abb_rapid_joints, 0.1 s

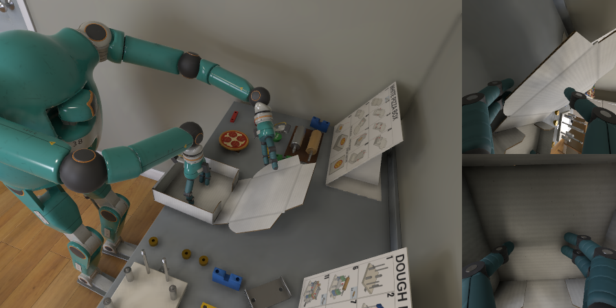R joints 97 22 -82 74 81 -76 -14, 510 48 19, 9 1 -100, 3 100 2, 77, tips 0 -49 145, 12 47 146, -12 44 146. L joints 76 47 -49 56 -72 48 -63, 724 162 112, 46 -65 -60, 15 -62 77, 81, tips 0 50 146, 12 -48 147, -12 -50 147. Torso joints 451. Base. Camera 790 -546 798, -21 70 -68, 94 34 7
T_ROB_R: MoveAbsJ [97.1,22.5,-82.3,74.5,80.5,-76.4,-14.4], vmax, fine, tool0;
T_ROB_R: g_MoveTo 77.4;
T_ROB_R: Set_thumb [0.0,-49.0,145.2];
T_ROB_R: Set_index [11.5,47.4,145.8];
T_ROB_R: Set_middle [-11.5,43.6,146.4];
T_ROB_L: MoveAbsJ [75.7,47.0,-48.5,55.5,-72.3,48.1,-63.3], vmax, fine, tool0;
T_ROB_L: g_MoveTo 81.4;
T_ROB_L: Set_thumb [0.0,49.6,145.7];
T_ROB_L: Set_index [11.5,-47.5,146.8];
T_ROB_L: Set_middle [-11.5,-50.3,146.8];
Set_torso [451.3];
Set_base [0.0,0.0,0.0];

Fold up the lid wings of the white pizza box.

T_ROB_R: MoveAbsJ [96.8,22.2,-82.8,74.2,80.1,-76.2,-14.3], vmax, fine, tool0;
T_ROB_R: g_MoveTo 75.5;
T_ROB_R: Set_thumb [0.0,-46.6,145.2];
T_ROB_R: Set_index [11.5,46.4,146.8];
T_ROB_R: Set_middle [-11.5,45.2,146.3];
T_ROB_L: MoveAbsJ [76.1,51.8,-48.3,64.0,-72.8,54.1,-72.6], vmax, fine, tool0;
T_ROB_L: g_MoveTo 79.7;
T_ROB_L: Set_thumb [0.0,50.4,145.6];
T_ROB_L: Set_index [11.5,-47.8,146.8];
T_ROB_L: Set_middle [-11.5,-46.0,145.9];
Set_base [0.1,0.1,0.0];
